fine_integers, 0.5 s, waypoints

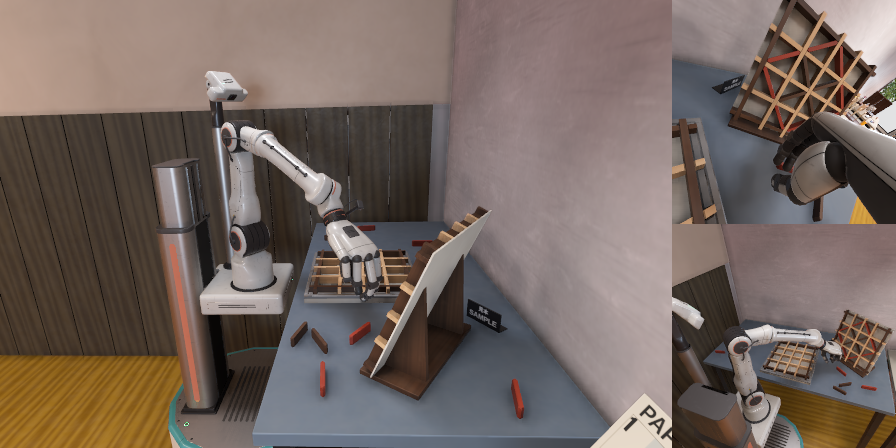R 456 -364 86, 4 -5 -100, 58 -81 6, 13, tips 21 49 177, 33 84 178, 9 84 178, -14 57 94, -30 55 85. Base. Camera 428 -1278 554, -4 96 -29, 100 3 -3
45641,-36387,8648,29320,9484,309,1330,2111,4920,17659,3338,8367,17786,916,8393,17803,-1379,5706,9376,-3045,5498,8461,0,0,0

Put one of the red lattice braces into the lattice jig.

44711,-44599,8218,27778,13306,451,1337,2100,4948,17651,3336,8374,17786,914,8399,17801,-1383,5710,9372,-3016,5496,8474,-3,0,-1
